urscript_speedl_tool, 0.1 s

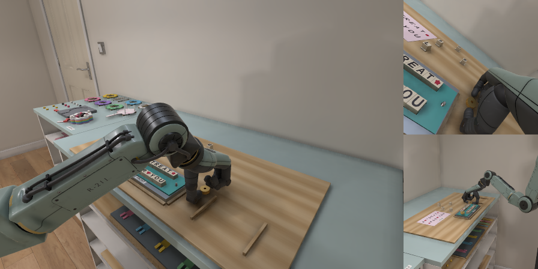R 8 352 437, 4 100 4, 65 -6 76, 19, tips 22 30 129, 23 83 131, 8 52 90, -13 48 79. Base. Camera 1220, 0 40 92, 100 1 0

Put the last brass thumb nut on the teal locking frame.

speedl(in_tool([0.000, 0.000, 0.000, 0.00, 0.00, 0.00]), a=5)
rq_move(215)
set_thumb([0.000, 0.000, 0.000])
set_index([0.001, -0.010, 0.000])
set_middle([0.000, 0.000, 0.000])
set_ring([0.000, 0.000, 0.000])
set_base([0.000, 0.000, 0.00])
